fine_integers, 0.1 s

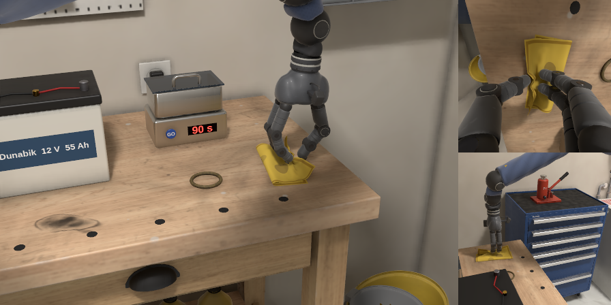R 942 -156 35, -7 7 -100, -64 76 9, 15, tips 0 -20 176, 15 18 178, -15 18 178. Camera -76 -536 546, 80 42 -43, 46 -89 -2
94230,-15620,3535,10685,-29096,-1331,1486,0,-1951,17626,1517,1800,17773,-1517,1771,17785

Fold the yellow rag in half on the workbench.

93969,-15266,3175,10690,-29081,-1325,1514,0,-1956,17620,1517,1888,17823,-1517,1759,17790
